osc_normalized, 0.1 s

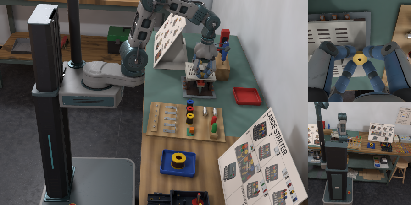R 549 25 127, -1 0 -100, -76 -65 1, 26, tips 0 -22 158, 22 0 158, 0 22 158, -22 0 158. Base. Camera 216 -1570 1017, 6 83 -55, 100 -3 6

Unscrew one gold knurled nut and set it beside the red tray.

[0.000, 0.000, 0.000, 0.000, 0.000, 0.000, 0.89, 0.000, -0.015, -0.005, 0.013, 0.000, -0.004, 0.000, 0.000, 0.000, 0.000, 0.000, 0.000, 0.000, 0.000, 0.000]
